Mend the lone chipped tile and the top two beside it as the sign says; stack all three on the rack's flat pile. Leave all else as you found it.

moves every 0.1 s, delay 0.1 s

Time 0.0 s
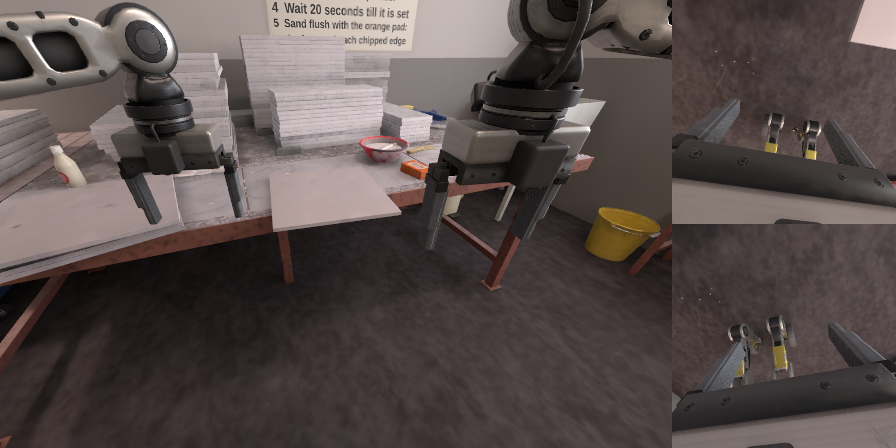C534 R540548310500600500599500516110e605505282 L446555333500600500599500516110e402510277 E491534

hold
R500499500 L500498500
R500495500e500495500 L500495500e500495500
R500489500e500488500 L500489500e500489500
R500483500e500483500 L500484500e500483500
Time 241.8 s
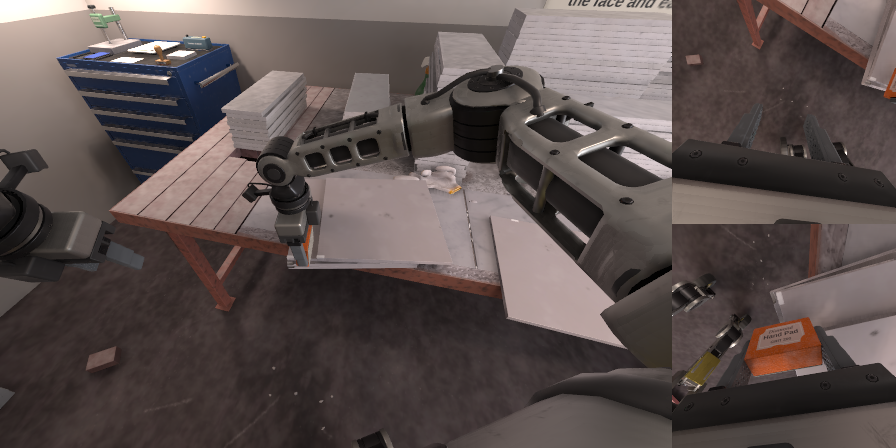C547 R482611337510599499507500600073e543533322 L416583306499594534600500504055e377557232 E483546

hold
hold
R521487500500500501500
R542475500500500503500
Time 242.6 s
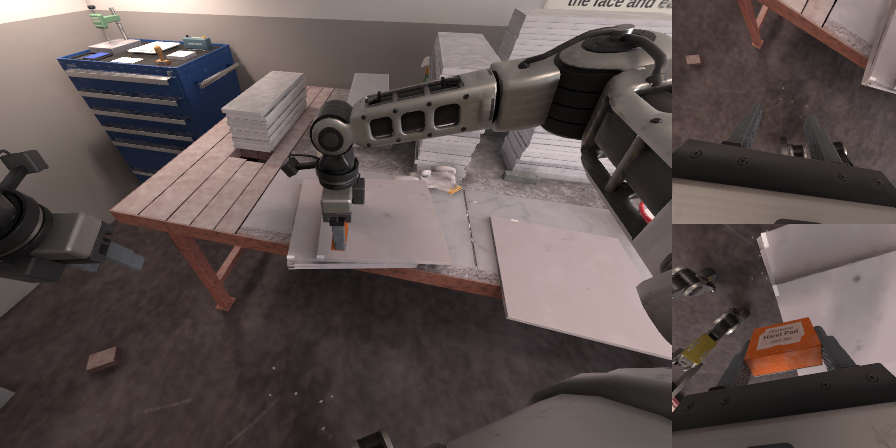C547 R504597336505600500507500600073e566525321 L416583306499594534600500504055e377557232 E483546

R552470499500500503500
R548471499500500503500
R530482499
hold
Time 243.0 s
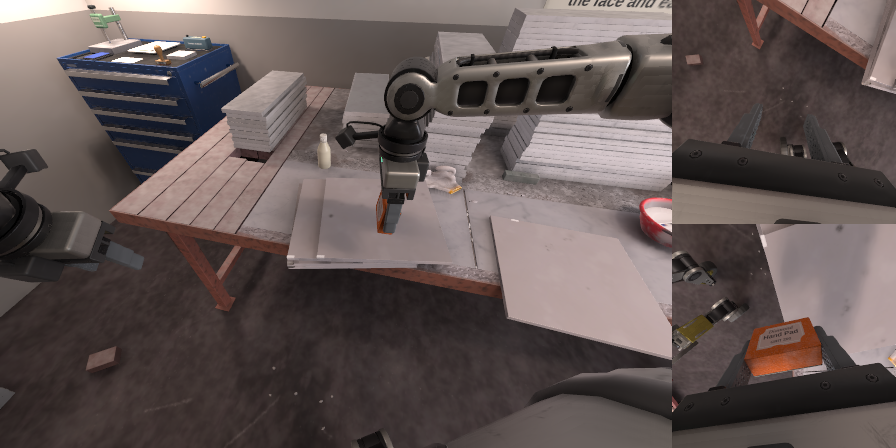C547 R525585336500600500507500600073e589520311 L416582306499594534600500504055e377556232 E483546

hold
R499500500
hold
hold
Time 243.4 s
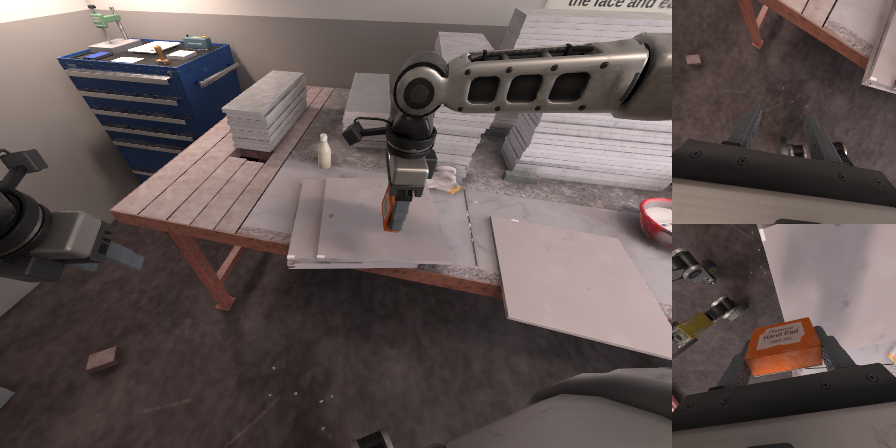C547 R526584336500600500507500600073e592520309 L416583306499594534600500504055e377556232 E483546

hold
hold
B497500496
B491500483
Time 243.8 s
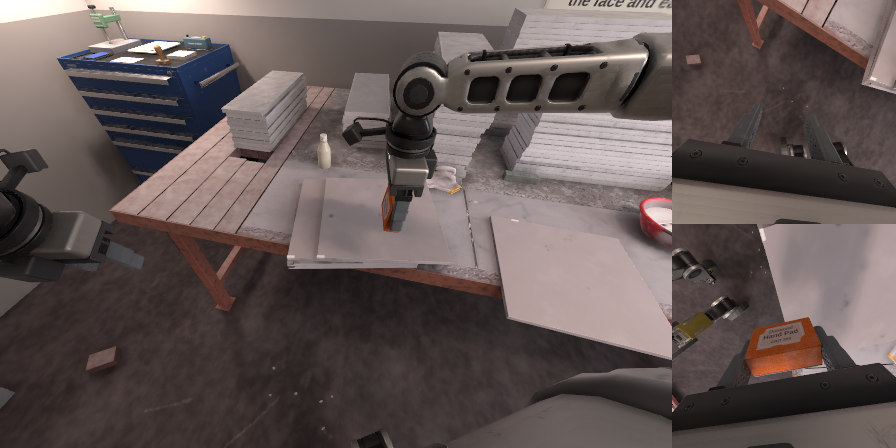C547 R526584336501600500507500600073e592520309 L416583306499594534600500504055e377556232 E483546

R501500500 B482501466
R502500499500500501500 L502499500 B474501451
R502500499 B468501440
R501499499 B466502434
